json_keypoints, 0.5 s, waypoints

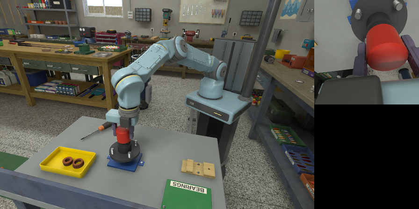R 753 70 132, 1 0 -100, 54 -84 1, 50. Camera 1024 470 505, -63 -63 -46, -72 70 3
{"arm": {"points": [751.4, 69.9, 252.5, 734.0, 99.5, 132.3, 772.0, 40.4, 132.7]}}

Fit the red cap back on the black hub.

{"arm": {"points": [752.1, 69.7, 225.8, 737.2, 95.4, 105.6, 770.1, 44.2, 106.0]}}
